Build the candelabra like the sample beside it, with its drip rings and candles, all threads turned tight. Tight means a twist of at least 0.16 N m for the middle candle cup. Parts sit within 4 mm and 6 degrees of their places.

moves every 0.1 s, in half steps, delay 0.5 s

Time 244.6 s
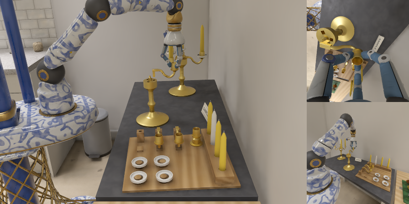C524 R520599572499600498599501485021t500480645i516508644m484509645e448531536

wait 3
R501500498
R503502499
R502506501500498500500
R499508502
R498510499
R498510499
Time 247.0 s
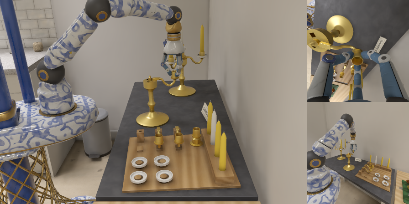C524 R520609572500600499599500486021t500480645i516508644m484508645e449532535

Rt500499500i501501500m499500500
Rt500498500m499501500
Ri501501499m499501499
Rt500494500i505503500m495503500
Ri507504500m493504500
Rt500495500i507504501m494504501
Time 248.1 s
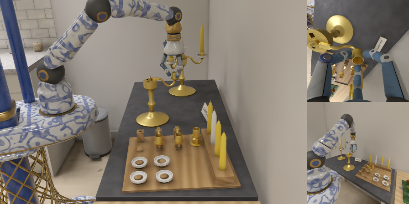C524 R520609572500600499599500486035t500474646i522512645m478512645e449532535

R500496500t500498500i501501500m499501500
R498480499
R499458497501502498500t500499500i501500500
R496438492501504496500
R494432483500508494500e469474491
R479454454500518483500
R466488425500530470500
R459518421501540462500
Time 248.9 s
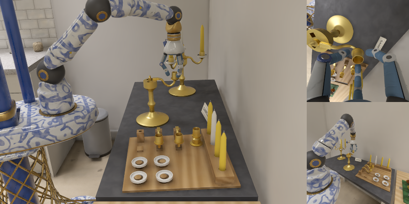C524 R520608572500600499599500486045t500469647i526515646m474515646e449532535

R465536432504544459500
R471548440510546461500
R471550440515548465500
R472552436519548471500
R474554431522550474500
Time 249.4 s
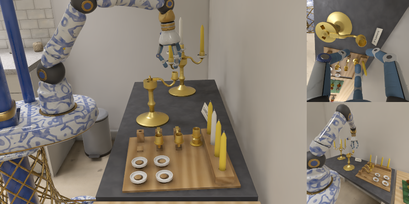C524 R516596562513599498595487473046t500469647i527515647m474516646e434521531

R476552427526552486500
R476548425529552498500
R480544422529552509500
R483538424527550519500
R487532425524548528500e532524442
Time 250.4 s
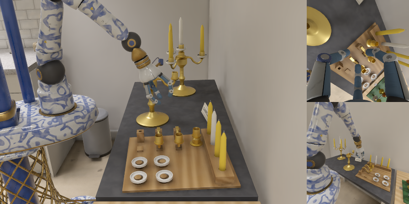C524 R504620525541591497528484405046t500469647i527515647m474516646e414512530

R491548426503520520500
R495550456
R498532482
R498512495498500499500
hold
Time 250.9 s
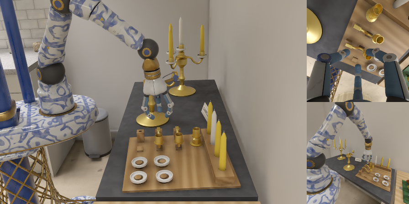C524 R500628504509600503492504400046t500469647i527515647m473516646e426522515

hold
R501498503
hold
hold
hold
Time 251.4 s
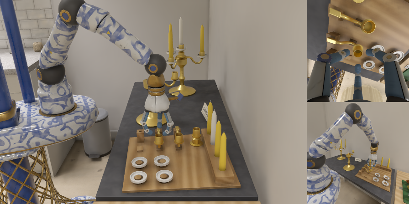C524 R498637493500600504482504402046t500469647i527515647m473516646e433529508

R500516500499500497500t500503500i497499500m502499500
R502532501497498497500t500503499i496498499m503498499
R501540503t500512496i485492494m514492495e511514487
R499536502t500504500i497498500m503498500
R498522499t500507501i495497501m505497501
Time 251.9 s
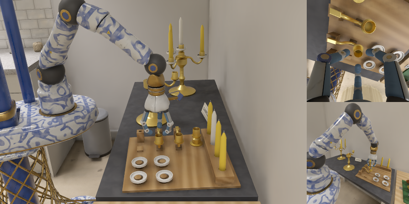C524 R498637493500600504482504402046t500469647i527515647m473516646e433529508

Rt500501502i502501502m498501502
Rt500511495i485491493m514491493
Rt500522489i472484483m528484483
Rt500501500i500500501m500500501
Rt500510496i489494495m512494495
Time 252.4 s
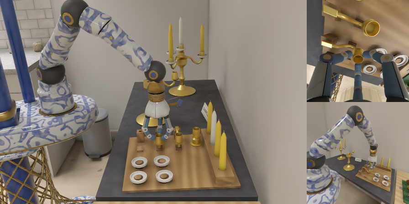C524 R498644494501600502483503402027t500478644i518510644m482511644e435532506

Rt500520490i477487485m523487485
R500500500t500525486i470483478m530483478
hold
Ri472483479
R500496500
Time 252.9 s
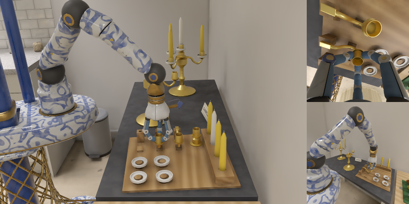C524 R498645494502600502483503402023t500480645i516509645m483509645e435532506

R500478500
R497458501
R487444512501496498500
R474440529501490498500
R458440551500474500500
R449440564500456500500
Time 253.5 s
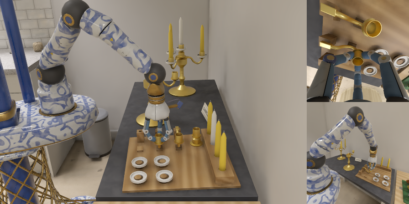C524 R498645494502600502483503402022t500482645i516510645m483509645e435532506

R451450563498444499500
R456460554498438499500
R464468544500438500500e457478525
R469472538500440500500e463482520
R472474536500438500500e466482524
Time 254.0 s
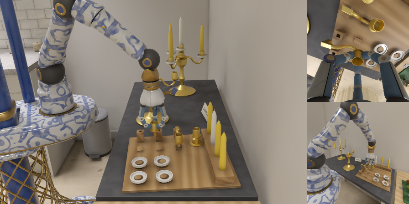C524 R494632500503600502492502400021t500481645i516509645m483509645e427523513

R473474537500438500500e469484527
R473474537498438499500e469484531
R474476535498440499500e470484536
R475476538497440501500i473483480m529485479
R477476539499440502500
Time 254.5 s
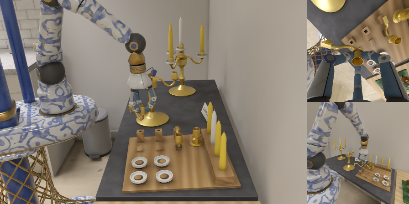C524 R483622513503600501543500410021t500481645i516509645m483509645e414514522

R478476541500440500500
R478476541498438499500
R480476542497438501500
R484478543497438501500
R487478542497440501500
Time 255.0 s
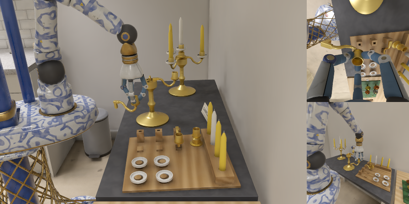C524 R476616523504600500584497446021t500481645i516509645m483509645e405510532

R487478542498440499500m528483480
R490478545498438499500
R492480546497438501500
R494480545497438501500e483504530
R496480545497440501500e483504523
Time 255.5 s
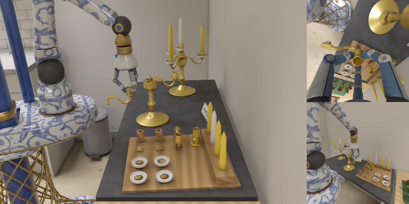C524 R471610534504600500600496498021t500481645i516508645m484510644e398508546

R498482546497440501500e486502516
R500482547497440501500
R502484546497440501500
R504484548496440500500
R506484547496440500500
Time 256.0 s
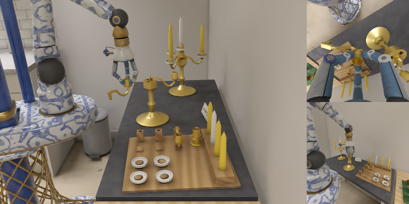C524 R469605546505600499586496552021t500481645i516509645m484510644e392508557

R508486548497438501500
R510486548497440501500
R512486554497440501500
R513484562496440500500
R515486569496440500500
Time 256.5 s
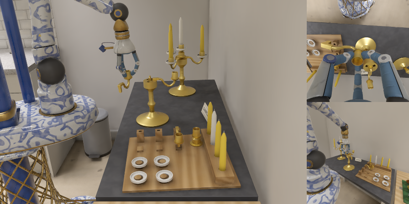C524 R469600558505600498546499589021t500481645i516508645m484510644e389508559

R519488586496446500500
R522494596498454499500
R518516579500470500500e593518449
R511534547500486500500t500524486i472485480m527483481
R504528518
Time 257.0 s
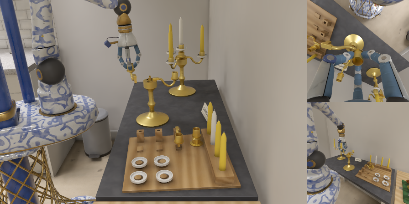C524 R471597572506600498493503600021t500481645i516509645m484510644e393508554

R500510506
hold
hold
hold
hold
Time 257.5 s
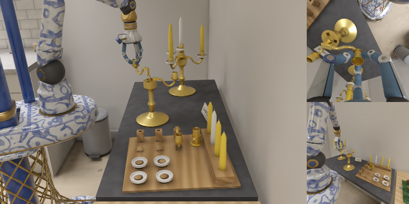C524 R475599591506600497459505591021t500481645i516509645m484510644e413511542

hold
R502500501502502501500
R501502503503504503500
R501504503503504503500
R501504503501504503500
R501506503
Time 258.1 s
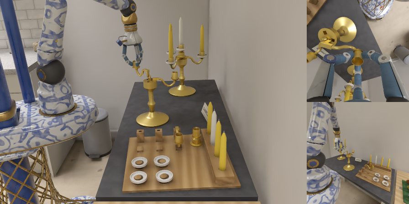C524 R475600592506600497459505591021t500481645i516509645m483509644e415511542

R502508501
R500508500
R498508499500500500500
R498510499
R500510500
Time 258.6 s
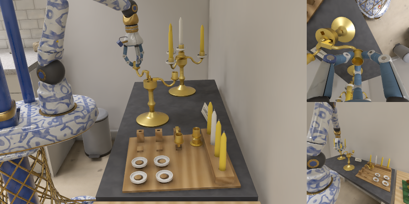C524 R476601593504600499462503593021t500481645i516509645m483509644e416512542

R500510500
R500510500
R500510500
R500508500
R500508500
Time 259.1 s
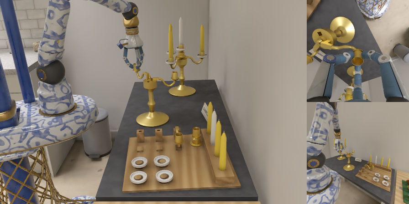C524 R476604593504600499462502593021t500481645i516509645m483509645e418512541

R501510498
R501510498
R500510500
R500506500
hold
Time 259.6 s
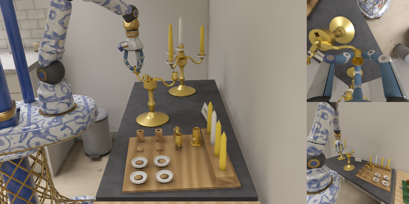C524 R476607593504600499462502593021t500481645i516509645m483509645e420513541

hold
R500502500t500516492i481488489m519488489
Rt500504498i495497498m505497498
R501500498t500499500i501500500m499500500
Rt500498500i501500500m499500500
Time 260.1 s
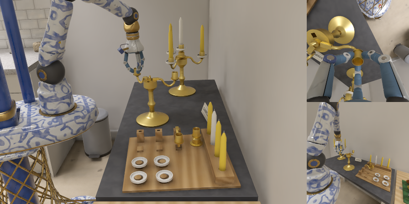C524 R476609593504600499462503593021t500482645i516509645m483510645e421513541

Rt500498500i501500499m499500499
Rt500498500i501500499m498500499
R500500500t500493501i505503500m494503500
Rt500493501i507504501m493504501
Rt500493501i507504501m495503501
Ri504502501m497502501
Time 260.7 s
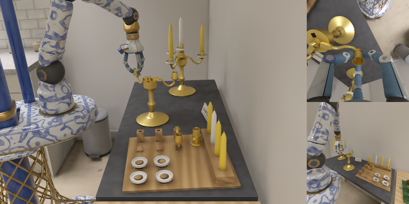C524 R476609593504600499462503593026t500480645i518511646m481511646e421513541

hold
Rt500499500
hold
hold
R500494500t500498500i501500500m499501500
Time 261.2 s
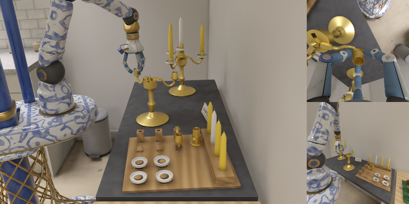C524 R476610593504600499462503593040t500473646i524514646m475514646e421513541

R500476500
R502454494t500499500
R509436482501502498500
R521434461500506494500
R536452430500512483500
R547474407502518471500
R550492399504526459500
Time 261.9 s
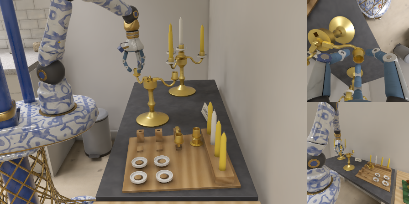C524 R476606593504600499462503593046t500469646i527515646m474515646e420513541

R547504400507530453500
R546508404510534450500
R544510403515536452500
R544510399518536458500
R547512391522538463500
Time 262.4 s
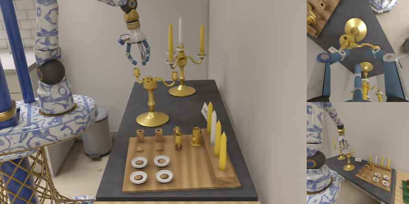C524 R485594577519598500472506596046t500469646i527515646m473516646e404508545

R546514387526538476500
R545516384527538491500
R546514382528538506500
R543514384527538519500
R540516387525536531500
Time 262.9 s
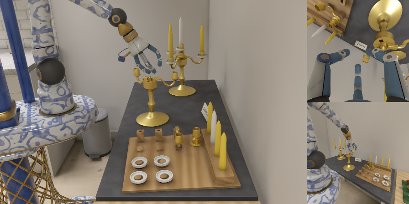C524 R498596551556583499505498600046t500469646i527515646m473516646e390508557

R538522392522536538500
R533532404518536545500e596546412
R529548417514534548500e606560422
R525570426510532548500
R524592441507528545500
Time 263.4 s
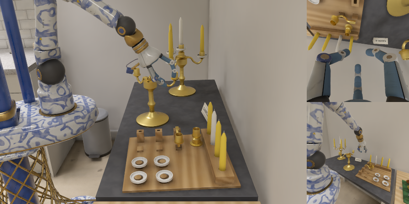C524 R509599521554584500538476589046t500469646i527515646m473516646e403509540

R517606459502522535500
R512610474499514525500
R504594489500506513500
R503570499500502504500
R499534502
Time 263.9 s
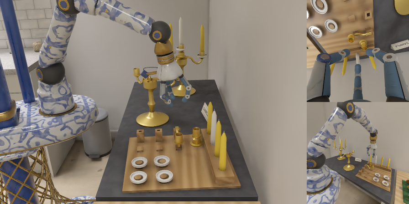C524 R516613498515599503570487570046t500469646i527515646m473516646e429522518

R499508502
hold
hold
hold
hold
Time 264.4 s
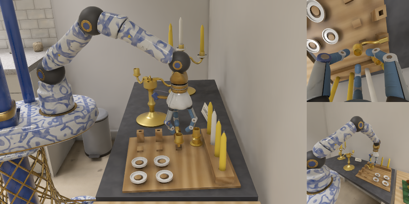C524 R517636493499600504578498563046t500469646i527515646m473516646e447539512

hold
R497518501501500498500t500503500i497498500m502498500
R497534501501502496500t500504499i495498499m504498499
R497542501t500512496i484491494m515491494
R499536502t500503500i497499500m502499500
R500522500t500506501i496497501m504498501
Rt500499502i502501502m498501502
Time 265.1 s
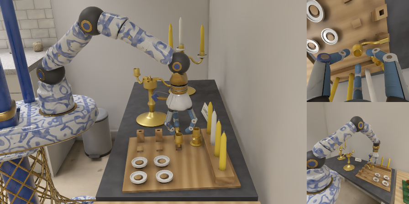C524 R517637493500600504578498563046t500469646i527515646m473516646e447539512

Rt500511496i486492493m514492494
Rt500521489i472484482m527484483
Rt500499501i501501501m498501501
Rt500508497i489495495m509495496
Rt500518492i478488487m520488488
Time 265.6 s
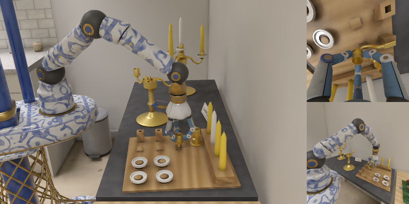C524 R517645494501600504578496562030t500477646i519511646m480512645e449542510

R500500500t500525486i470483478m529483479
Rm528483480
hold
R500496500
R500478500t500522487
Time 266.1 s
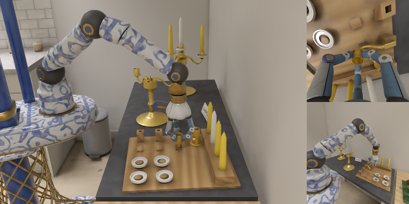C524 R517645494501600504578496562024t500480645i517510645m483510645e449542510

R498458499
R496436500
R490424509
R470418536500504500500
R447420562502512501500
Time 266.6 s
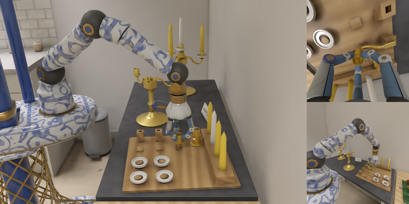C524 R517645494501600504578496562022t500481645i517509645m484510644e449542510

R432432581502522501500
R426446592502532501500
R424448596504536501500
R427444594504536501500
R431438594504534501500
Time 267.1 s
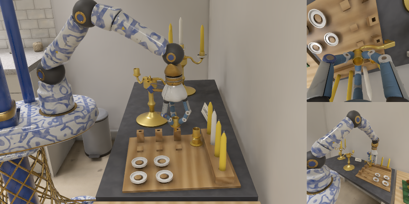C524 R513628498502600504579496561021t500482645i516509645m484510644e442533515

R436434593503530503500
R438430592503520503500
R442436587503510503500
R455468569
R473500545
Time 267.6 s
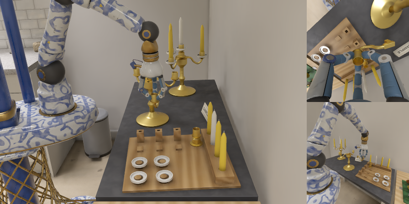C524 R494612522504600505593495536021t500482645i516509645m484510644e422515531

R489512519502500501500
hold
hold
R500498500
hold
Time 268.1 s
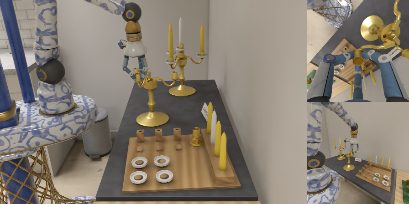C524 R480600543504600506597495524021t500482645i516509645m484510644e403508544

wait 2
R502500501498498499500
R502500501494496498500t500521488i470484478
R502502501494496498500
R500506500
R500510500
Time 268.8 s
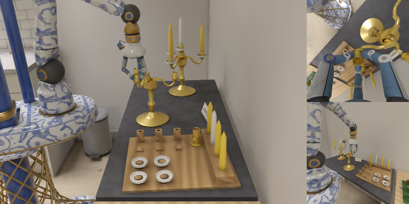C524 R479601544503600506597495524021t500482645i516509645m484510644e402508544

R500510500
R500510500
R500510500
R500510500
R501510503
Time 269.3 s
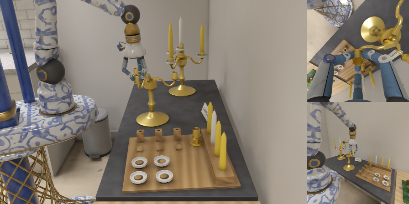C524 R480602544504600503596495526021t500482645i516510645m484510644e402508545

R501510503
R500508500
R500508500
R501510503
R501510503
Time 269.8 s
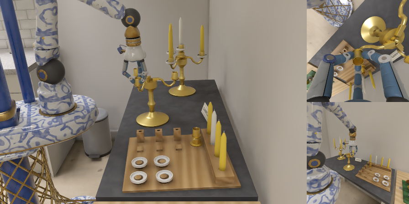C524 R480605544504600503596495526021t500482645i516510645m484510644e403508544

R502510501
R502508501i471484478m529485480
hold
hold
hold
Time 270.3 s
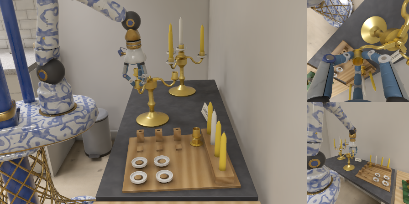C524 R480608545504600503596495526021t500481645i516509645m483509644e405509544

Rt500512495i484491491m516492492
Rt500501500i499500500m501500500
Rt500499500i501500500m499500500
Rt500499500i501501500m499501500
Rt500499499i501501499m499501499
R499500502t500498499i502502499m499502499
Rt500494500i506504501m495504501
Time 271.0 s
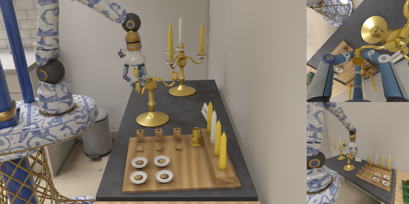C524 R480609544504600503596495526022t500481645i516509645m483509644e405509543

Rt500492501i507504502m493505502
R500500500t500494501i506503502m494503502
Rt500498501i504502501
hold
hold
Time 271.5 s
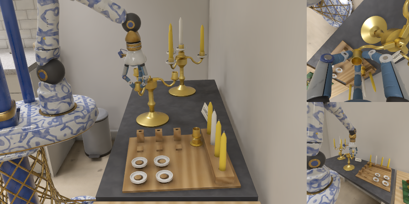C524 R480609545504600503596495526029t500476645i518511644m480511645e405509543

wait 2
R500490500t500498500i502501500m499501500
R500472500
R501452498i501501500
R506436496498500499500
R529440485499500497500
R562454470498500495500
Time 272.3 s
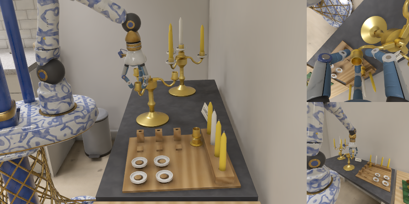C524 R480609545504600503596495526043t500471647i525515646m474515647e405509543

R588482453497504486500
R595512450493508472500
R594530447491510460500
R595536445491512454500
R592538440495514462500e536512471
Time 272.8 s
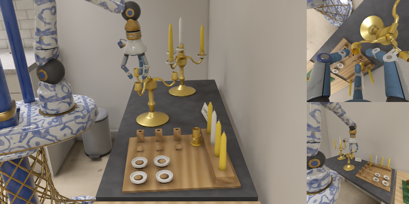C524 R482597544505600503596494526046t500469647i527516646m473516647e402508545

R591538438497514473500
R589540433501514492500
R589546433505512510500
R581562436509514529500
R567580446510514542500
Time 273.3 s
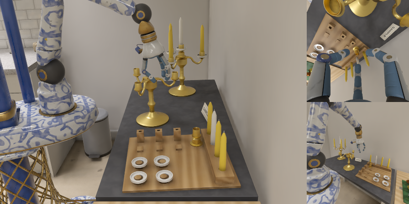C524 R506599530529596496594472520046t500469647i527516646m473516647e412511540

R548596462507512543500
R532606478506508534500
R517598487502506522500
R507580494
R501550498499502502500
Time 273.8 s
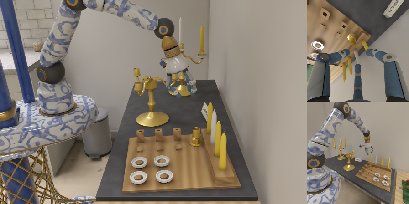C524 R529611513528596495596473508046t500469647i527516646m473516647e436523528

R498522499
hold
hold
hold
hold
